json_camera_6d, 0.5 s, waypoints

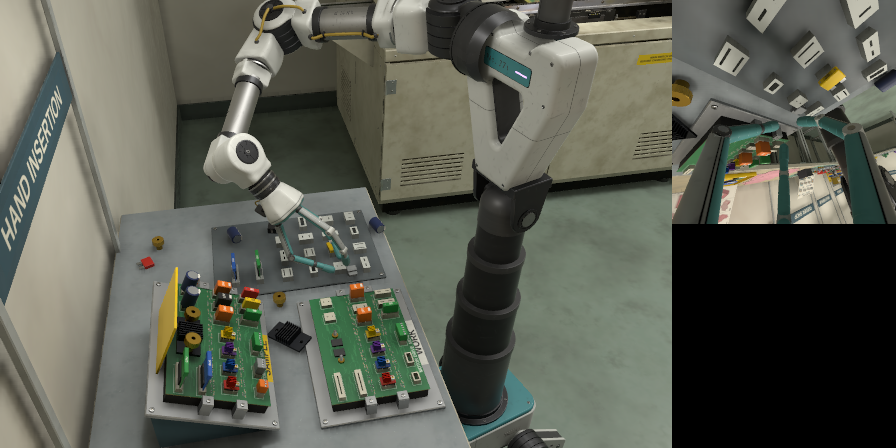R 1 79 1264, 64 71 29, 73 -68 4, 36, tips 0 -15 200, 25 14 199, -25 14 199. Base. Camera 892, -1 -79 -61
{"arm": {"position": [0.001, 0.079, 1.264], "rotation": [-0.225, -0.188, 0.956, 0.733, -0.679, 0.040], "gripper": 0.036, "thumb": [0.000, -0.015, 0.200], "index": [0.025, 0.014, 0.199], "middle": [-0.025, 0.014, 0.199]}, "base": [0.000, 0.000, 0.000]}

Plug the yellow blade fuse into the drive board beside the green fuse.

{"arm": {"position": [-0.005, 0.066, 1.278], "rotation": [-0.628, 0.236, 0.742, 0.381, -0.737, 0.558], "gripper": 0.036, "thumb": [0.000, -0.016, 0.199], "index": [0.025, 0.015, 0.200], "middle": [-0.025, 0.015, 0.199]}, "base": [0.000, 0.000, 0.000]}
